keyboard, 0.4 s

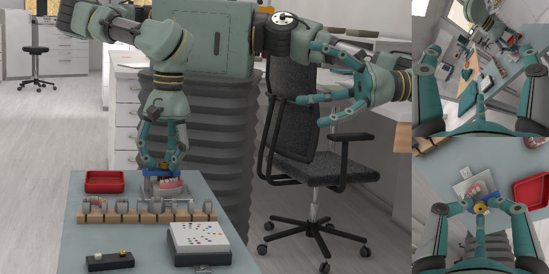R -66 310 1100, 0 100 -1, -73 0 68, 32, tips 0 -24 147, 21 12 146, -21 12 147. L 212 139 1053, -99 8 -11, -7 40 91, 142, tips 0 82 147, 71 -41 147, -71 -41 147. Base. Camera 381, 1 22 97, 100 -6 0

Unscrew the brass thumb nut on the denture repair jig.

R> e48
